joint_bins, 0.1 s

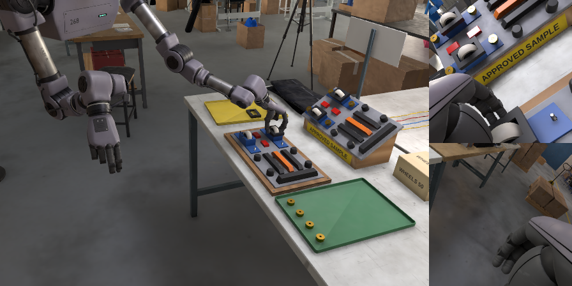R joints 2 -8 118 -29 -88 28, 443 -300 214, 0 0 -100, 79 -61 0, 29, tips 15 25 124, 22 69 125, 5 69 125, -11 40 66, -27 38 60. L joints 35 6 40 -28 -51 64, 638 407 65, 4 -2 -100, -61 -79 -1, 46, tips 15 -16 124, 23 -77 125, 5 -77 125, -12 -43 56, -28 -40 51. Torso joints 597. Base. Camera 1100 -874 773, -44 74 -50, 86 52 2

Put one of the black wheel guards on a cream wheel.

128 128 128 128 128 128 78 128 128 128 128 128 128 128 128 128 128 128 128 128 128 128 128 128 128 128 128 128 82 128 128 128 128 128 128 128 128 128 128 128 128 128 128 128 128 128 128 128
